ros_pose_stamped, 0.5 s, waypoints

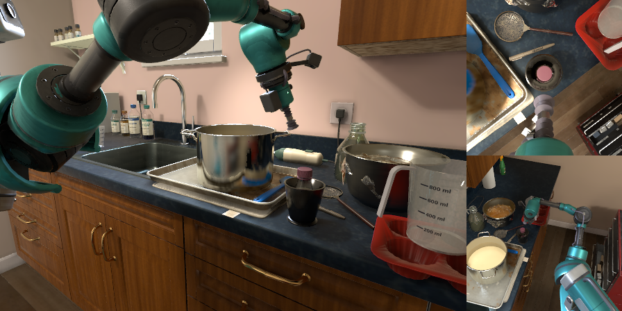R 312 -546 1124, 24 -33 -91, -63 -77 11, 40. Camera -253 -617 1201, 91 33 -24, 34 -94 0
pose: {position: {x: 0.3125, y: -0.5458, z: 1.1245}, orientation: {x: 0.925, y: -0.319, z: 0.172, w: 0.119}}
gripper: {position: 0.0400}

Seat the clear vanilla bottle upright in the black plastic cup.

finished: true
